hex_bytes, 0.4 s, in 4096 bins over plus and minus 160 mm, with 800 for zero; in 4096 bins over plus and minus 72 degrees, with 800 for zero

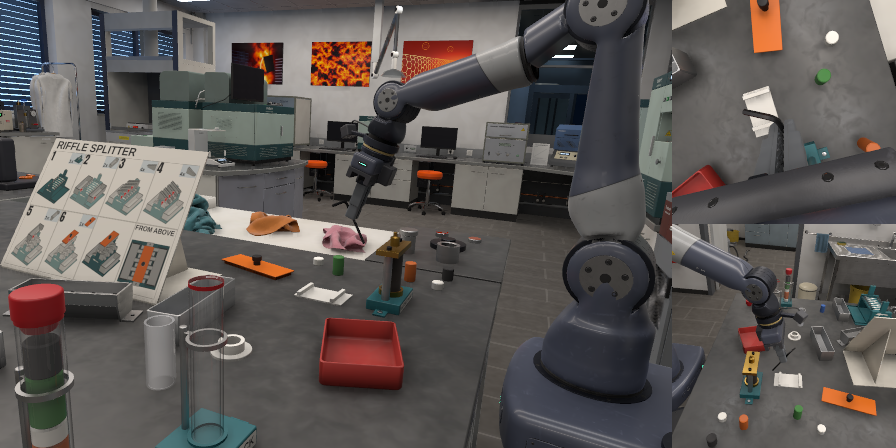R 44 177 903, -30 95 13, 42 0 91, 4. Base. Camera 341, 1 22 98, 100 -5 0

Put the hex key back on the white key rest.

9056F8A877FF52E7F4FEF800800800
